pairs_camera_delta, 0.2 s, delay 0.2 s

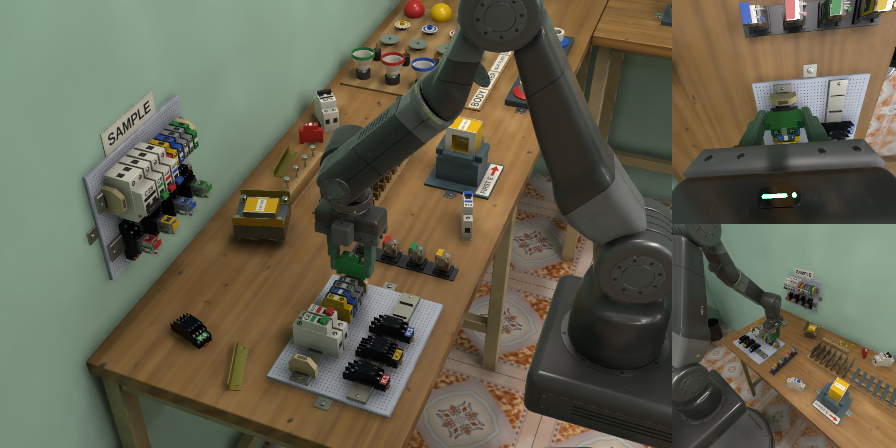R 27 70 1473, 3 79 62, 92 22 -33, 51. Base. Camera 1058, -3 -78 -63

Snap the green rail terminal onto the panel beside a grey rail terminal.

position x=+1 y=+30 z=+25 grip=-10 | base forward=+0 left=+0 turn_left=+0.0
